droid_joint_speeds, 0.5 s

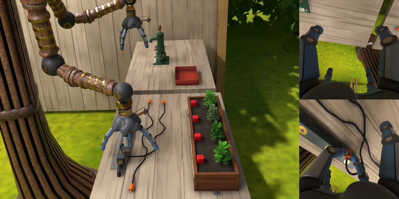R joints 88 -16 -37 101 -9 -88 59, 369 -466 850, 0 0 -100, -34 -94 0, 12, tips 0 -16 179, 121 0 175, 2 16 179, -121 0 174. L joints 67 32 -73 102 32 -109 140, 610 368 1065, 0 0 -100, 57 -82 0, 195, tips 0 110 179, 110 0 179, 0 -110 179, -110 0 179. Torso joints 646. Base. Camera 161 -1708 1731, 22 86 -46, 96 -28 -6

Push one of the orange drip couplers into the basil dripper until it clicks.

[-0.01, -0.02, 0.03, -0.02, 0.00, 0.04, -0.02, 1.00, 0.000, 0.000, 0.000, 0.000, 0.000, 0.000, 0.000, 0.000, 0.000, 0.000, 0.000, 0.000, 0.00, 0.00, 0.00, 0.00, 0.00, 0.00, 0.00, 0.00, 0.000, 0.000, 0.000, 0.000, 0.000, 0.000, 0.000, 0.000, 0.000, 0.000, 0.000, 0.000, 0.000, 0.000, 0.000, 0.000]
